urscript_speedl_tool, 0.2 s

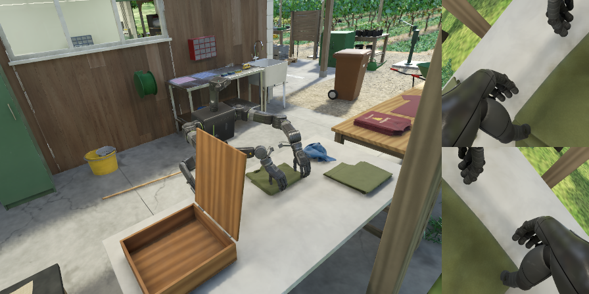R 243 925 1223, -4 100 3, 80 5 -59, 58, tips 15 11 124, 21 83 125, 4 84 126, -13 84 122, -28 86 109. L 393 926 1329, -2 100 5, -31 -5 95, 58, tips 15 -10 124, 21 -83 125, 4 -83 125, -13 -83 122, -28 -86 109. Base. Camera 982, -4 47 88, 100 9 0

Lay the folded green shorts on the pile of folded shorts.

speedl(in_tool([-0.001, 0.001, 0.006, 0.00, 0.00, 0.00]), a=5) # right
rq_move(103) # right
set_thumb([0.000, 0.000, 0.000]) # right
set_index([0.000, 0.000, 0.000]) # right
set_middle([0.000, 0.000, 0.000]) # right
set_ring([0.000, 0.000, 0.000]) # right
set_little([0.000, 0.000, 0.000]) # right
speedl(in_tool([0.003, -0.001, 0.006, 0.00, 0.00, 0.00]), a=5) # left
rq_move(101) # left
set_thumb([0.000, 0.000, 0.000]) # left
set_index([0.000, 0.000, 0.000]) # left
set_middle([0.000, 0.000, 0.000]) # left
set_ring([0.000, 0.000, 0.000]) # left
set_little([0.000, 0.000, 0.000]) # left
set_base([0.000, 0.000, 0.00])
